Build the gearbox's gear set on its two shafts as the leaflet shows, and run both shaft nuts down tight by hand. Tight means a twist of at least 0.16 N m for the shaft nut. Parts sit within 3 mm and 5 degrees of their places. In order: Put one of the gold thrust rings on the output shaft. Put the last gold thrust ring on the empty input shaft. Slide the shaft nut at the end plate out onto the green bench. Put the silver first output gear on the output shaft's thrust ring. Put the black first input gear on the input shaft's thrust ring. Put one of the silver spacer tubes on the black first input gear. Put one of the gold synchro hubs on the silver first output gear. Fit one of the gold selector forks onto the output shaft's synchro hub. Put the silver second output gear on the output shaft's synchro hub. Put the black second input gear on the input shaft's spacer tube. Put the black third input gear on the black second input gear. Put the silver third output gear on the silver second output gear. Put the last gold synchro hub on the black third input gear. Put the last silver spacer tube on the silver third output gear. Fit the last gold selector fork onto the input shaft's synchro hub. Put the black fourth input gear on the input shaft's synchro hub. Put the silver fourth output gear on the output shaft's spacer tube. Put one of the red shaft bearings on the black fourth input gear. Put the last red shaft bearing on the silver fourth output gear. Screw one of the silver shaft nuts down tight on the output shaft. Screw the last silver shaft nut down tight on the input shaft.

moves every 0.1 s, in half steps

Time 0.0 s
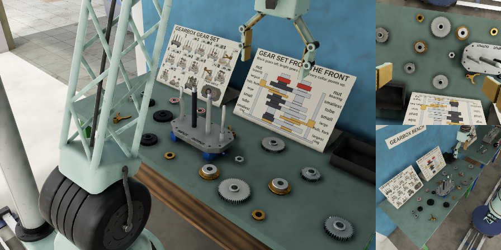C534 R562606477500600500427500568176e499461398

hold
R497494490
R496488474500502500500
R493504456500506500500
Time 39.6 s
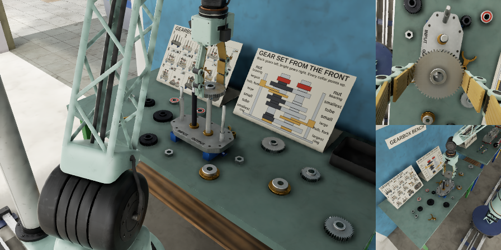C534 R520637512500600499568501573100e490473430

R499500508
hold
hold
R500510500
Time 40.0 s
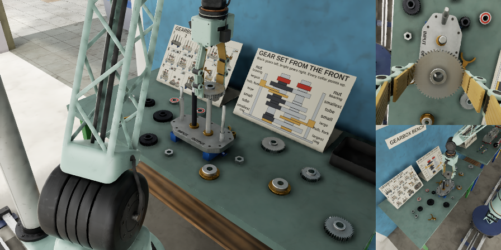C534 R520637512500600500568500573100e491473430

R500522500
R500532500
R500530500
R500538500
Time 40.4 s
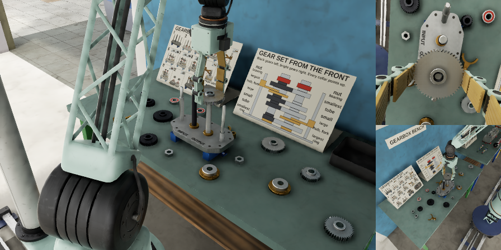C534 R520645512499600499568501573100e492476434

R500550500
R500574500
R500586500
R500592500
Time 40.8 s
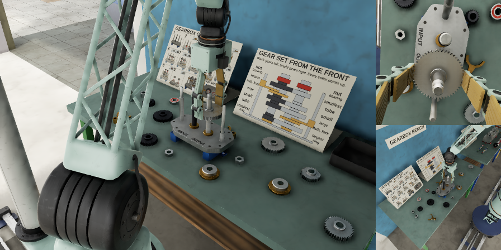C534 R520662512500600499568501573100e495483443

R502590500
R502576500
R500560500
R500538500
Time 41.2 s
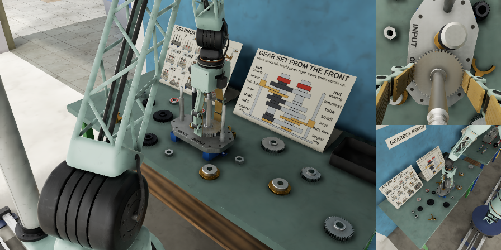C534 R520678512500600500568500573100e499492454

R500520500
R500506500
hold
hold
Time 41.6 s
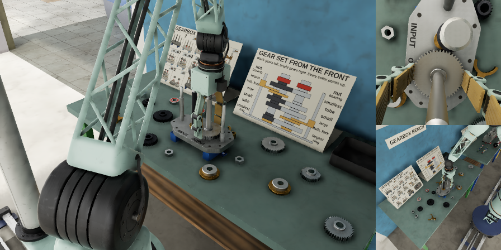C534 R520680512500600500568500573100e500494456

R502502500500500500514
R502502500500500500513
hold
hold
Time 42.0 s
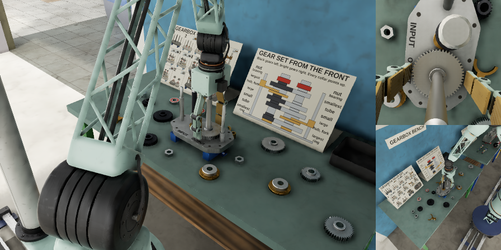C534 R520680513500600500568500573113e500494456

hold
hold
R498480500500504500500
R498458502500508500500
R496430506500510500500
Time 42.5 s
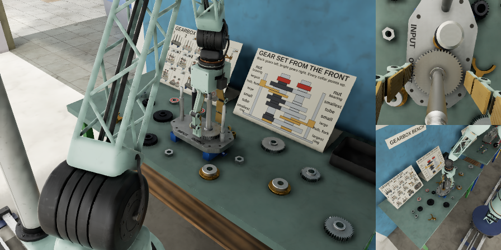C534 R520676513500600500570500571113e499492453

R497414512500512500460
R495400518500514500460
R494394522500516500460
R492394527498518500460
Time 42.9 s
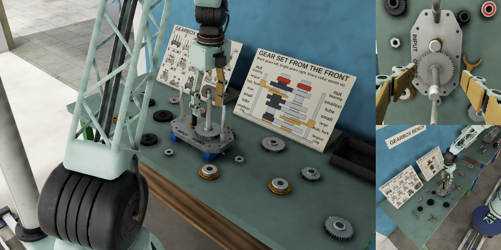C534 R519656516500600501577499564091e494482443

R490394529498518500469
R487400539498518502500
R483414551498518502500
R477456576498518500500
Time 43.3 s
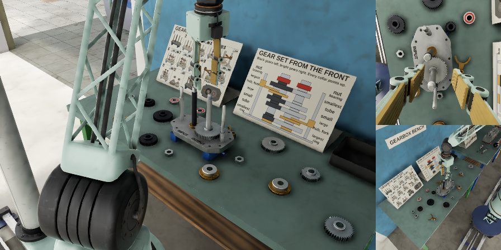C534 R516635524500600501585499553061e489476436

R470500594498518500500
R467534602498516500500
R468546596500516500500
R470562584504518500500
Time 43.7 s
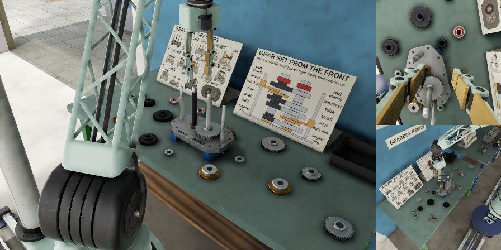C534 R510638543500600498591500542061e486487451

R477582574504518502500
R483598551504518502500
R490608531506518500500
R495610512506518500500
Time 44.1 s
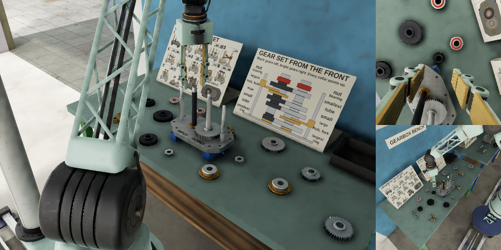C534 R506657555500600498596501529061e487500465

R500612504506516500500
R502610500504516500500
R500600498504514500500
R500582500504512500500
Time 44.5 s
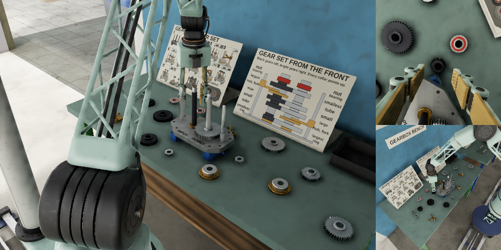C534 R506679555500600499598500518061e489511475

R500564500504510500500
R500544498502506500500
R500526498502504500500
hold
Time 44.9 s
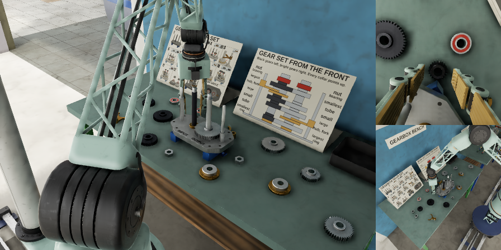C534 R506689555500600500599500512061e490516479

R500504500
hold
hold
R500518500
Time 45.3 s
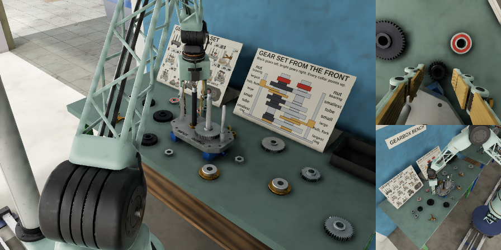C534 R506690555500600500599500512061e490516479

R500534500
R500538500
R500524500
R500512500
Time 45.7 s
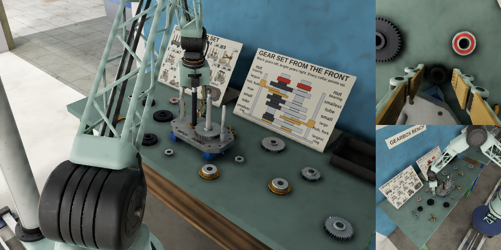C534 R506696555500600500599500512061e490520482

hold
hold
R500498500500500500469
hold
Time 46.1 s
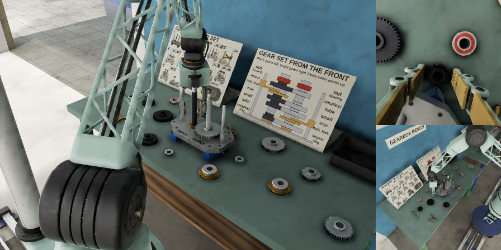C534 R506696555500600500599500512060e490521482

hold
hold
hold
hold
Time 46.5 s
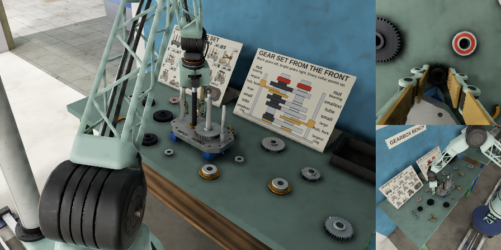C534 R506696555500600500599500512039e490521482

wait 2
R500480500
R500456498
R500424496500498500500
R500408496500494500500
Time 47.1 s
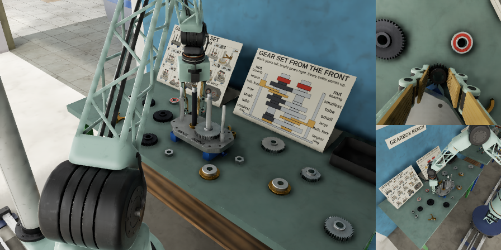C534 R506688555500600501599500512039e489515478

R499394492498490500500
R501388488498484500500
R501388482496478500500
R500388478496472500500
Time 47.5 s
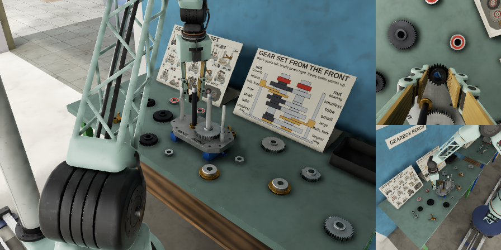C534 R506665552500600501597499524039e487501466

R500390474498468500500
R502394468498464500500
R503402458496462500500
R502414446496462500500
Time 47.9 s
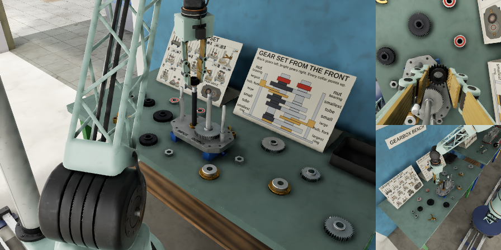C534 R506643545501600502588499547039e485488452

R501442430496464500500
R501468420496466500500
R503490426496472500500
R502500438496478500500
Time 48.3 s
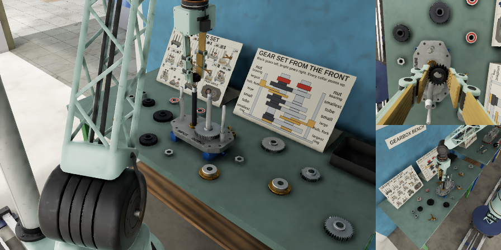C534 R506635530501600502574498567039e484478439

R501508460496484500500
R500510478496490500500
hold
hold
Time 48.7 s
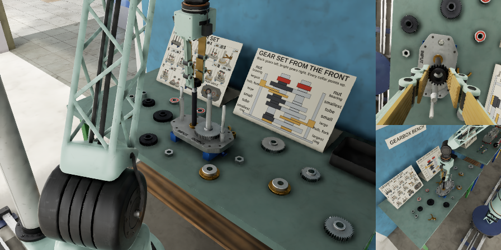C534 R507636525500600501568499573039e484476437

hold
hold
R500514498
R500526498
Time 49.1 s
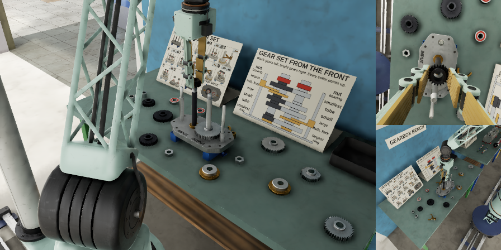C534 R507637524500600500568500573039e484477437

R500536500
R500536500
R500544500
R500554500
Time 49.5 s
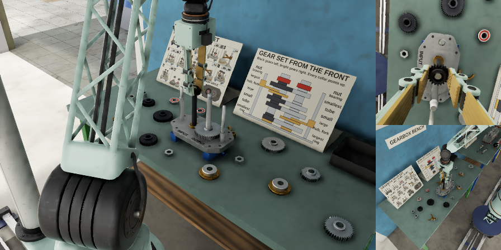C534 R507646525500600500568500573039e485480442

R500574500
R500592500500500500500
R500598500
R500594500
